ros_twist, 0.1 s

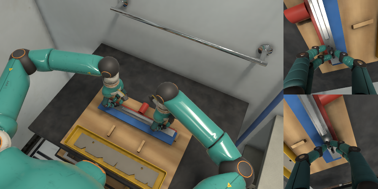R 471 -99 62, 0 0 -100, 93 -36 0, 14, tips 0 -18 145, 12 6 145, -12 21 148. L 470 121 63, 0 0 -100, -94 33 0, 14, tips 0 18 145, 12 -20 149, -12 -5 142. Base. Camera 81 -226 916, 47 26 -84, 48 -87 0

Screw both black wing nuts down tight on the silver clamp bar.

right_twist: {linear: {x: -0.004, y: -0.003, z: 0.093}, angular: {x: 0.01, y: 0.00, z: 0.06}}
right_gripper: {position: 0.056}
right_thumb: {thumb_x: 0.000, thumb_y: -0.084, thumb_z: 0.000}
right_index: {index_x: 0.000, index_y: 0.090, index_z: 0.002}
right_middle: {middle_x: 0.000, middle_y: 0.077, middle_z: -0.006}
left_twist: {linear: {x: -0.005, y: 0.003, z: 0.088}, angular: {x: 0.00, y: 0.01, z: 0.05}}
left_gripper: {position: 0.055}
left_thumb: {thumb_x: 0.000, thumb_y: 0.078, thumb_z: 0.001}
left_index: {index_x: 0.000, index_y: -0.075, index_z: -0.006}
left_middle: {middle_x: 0.000, middle_y: -0.083, middle_z: 0.003}
cmd_vel: {linear: {x: 0.000, y: 0.000}, angular: {z: 0.00}}
